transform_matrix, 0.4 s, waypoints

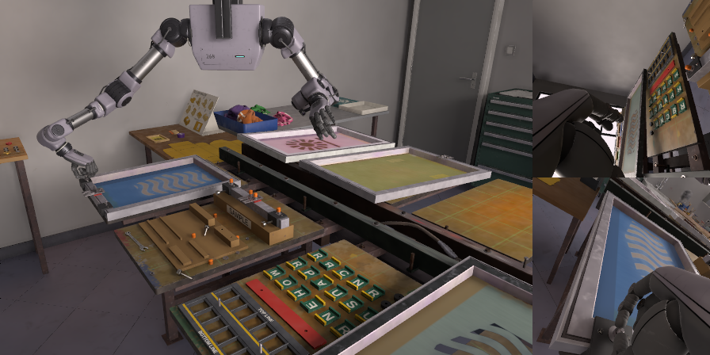R 309 -557 40, 0 0 -100, -36 93 0, 0, tips 15 36 109, 22 56 110, 5 44 74, -11 40 66, -27 37 59. L 427 413 282, 42 53 -74, -90 36 -26, 96, tips 15 12 123, 26 -105 124, 5 -106 125, -16 -106 122, -40 -102 103. Base. Camera 1821 337 668, -93 -9 -36, -10 100 0
right matrix: -0.934 -0.358 -0.001 0.309 -0.358 0.934 -0.001 -0.557 0.001 0.000 -1.000 0.040; gripper: 0.000; thumb: 0.015 0.036 0.109; index: 0.022 0.056 0.110; middle: 0.005 0.044 0.074; ring: -0.011 0.040 0.066; little: -0.027 0.037 0.059
left matrix: -0.131 -0.897 0.423 0.427 -0.769 0.361 0.527 0.413 -0.626 -0.256 -0.737 0.282; gripper: 0.096; thumb: 0.015 0.012 0.123; index: 0.026 -0.105 0.124; middle: 0.005 -0.106 0.125; ring: -0.016 -0.106 0.122; little: -0.040 -0.102 0.103
base: 0.000 0.000 0.000

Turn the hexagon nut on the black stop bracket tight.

right matrix: -0.927 0.374 -0.004 0.310 0.374 0.927 -0.003 -0.560 0.003 -0.004 -1.000 0.038; thumb: 0.016 0.040 0.107; index: 0.022 0.053 0.107; middle: 0.005 0.044 0.071; ring: -0.011 0.040 0.063; little: -0.027 0.037 0.056
left matrix: -0.131 -0.897 0.423 0.427 -0.769 0.361 0.528 0.413 -0.626 -0.256 -0.737 0.282
